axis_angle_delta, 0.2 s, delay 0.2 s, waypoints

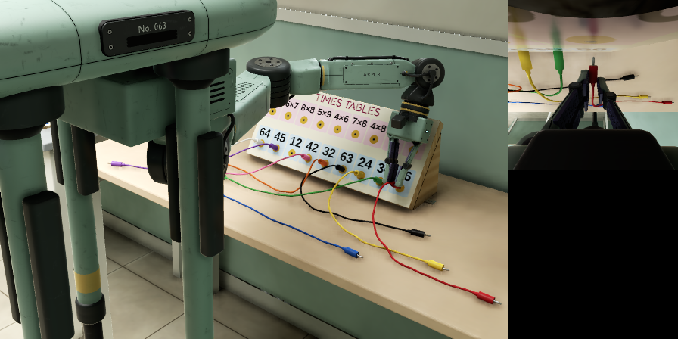R 763 -126 90, -34 0 -94, -1 -100 0, 13. Base. Camera -395 -631 636, 72 57 -40, 63 -77 3

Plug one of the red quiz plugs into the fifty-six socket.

position: 0.4 0.2 -0.3; rotation: 0.31 -0.88 0.37 0.3; gripper: 0.0
base: 0.0 0.0 0.0
